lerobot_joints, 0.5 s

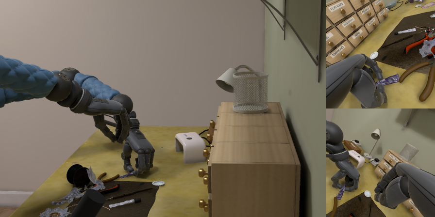R joints 146 17 -124 98 -105 28 -106, 655 30 928, 18 24 -95, 85 45 28, 0, tips 17 37 123, 24 51 124, 6 56 124, -13 47 121. L joints 111 43 -102 89 96 -44 12, 670 158 768, -11 -13 -99, -81 58 1, 2, tips 18 -31 107, 25 -56 109, 6 -44 74, -13 -40 66. Torso joints 150. Camera 985 -1247 1303, -15 96 -23, 99 15 -3
{"right_j1.pos": 145.6, "right_j2.pos": 17.0, "right_j3.pos": -123.6, "right_j4.pos": 98.2, "right_j5.pos": -105.5, "right_j6.pos": 28.5, "right_j7.pos": -105.5, "right_grip.pos": 0, "right_thumb_x.pos": 17.1, "right_thumb_y.pos": 37.0, "right_thumb_z.pos": 122.8, "right_index_x.pos": 23.8, "right_index_y.pos": 50.6, "right_index_z.pos": 124.2, "right_middle_x.pos": 5.6, "right_middle_y.pos": 55.7, "right_middle_z.pos": 124.5, "right_ring_x.pos": -12.6, "right_ring_y.pos": 47.4, "right_ring_z.pos": 121.2, "left_j1.pos": 111.0, "left_j2.pos": 42.7, "left_j3.pos": -101.6, "left_j4.pos": 89.0, "left_j5.pos": 95.5, "left_j6.pos": -43.8, "left_j7.pos": 12.4, "left_grip.pos": 3, "left_thumb_x.pos": 17.6, "left_thumb_y.pos": -31.1, "left_thumb_z.pos": 107.1, "left_index_x.pos": 24.8, "left_index_y.pos": -56.2, "left_index_z.pos": 108.6, "left_middle_x.pos": 5.6, "left_middle_y.pos": -43.9, "left_middle_z.pos": 73.9, "left_ring_x.pos": -13.1, "left_ring_y.pos": -40.4, "left_ring_z.pos": 65.7, "t1.pos": 149.7}

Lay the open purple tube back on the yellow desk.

{"right_j1.pos": 145.6, "right_j2.pos": 17.0, "right_j3.pos": -123.6, "right_j4.pos": 98.3, "right_j5.pos": -105.6, "right_j6.pos": 28.5, "right_j7.pos": -105.4, "right_grip.pos": 0, "right_thumb_x.pos": 17.3, "right_thumb_y.pos": 44.9, "right_thumb_z.pos": 120.9, "right_index_x.pos": 23.8, "right_index_y.pos": 48.5, "right_index_z.pos": 123.4, "right_middle_x.pos": 5.6, "right_middle_y.pos": 48.9, "right_middle_z.pos": 120.9, "right_ring_x.pos": -12.7, "right_ring_y.pos": 47.4, "right_ring_z.pos": 121.3, "left_j1.pos": 113.4, "left_j2.pos": 42.7, "left_j3.pos": -101.9, "left_j4.pos": 89.1, "left_j5.pos": 97.3, "left_j6.pos": -45.0, "left_j7.pos": 12.3, "left_grip.pos": 0, "left_thumb_x.pos": 18.2, "left_thumb_y.pos": -33.6, "left_thumb_z.pos": 107.0, "left_index_x.pos": 24.7, "left_index_y.pos": -53.6, "left_index_z.pos": 108.2, "left_middle_x.pos": 5.6, "left_middle_y.pos": -44.0, "left_middle_z.pos": 68.0, "left_ring_x.pos": -13.2, "left_ring_y.pos": -40.4, "left_ring_z.pos": 61.3, "t1.pos": 150.1}
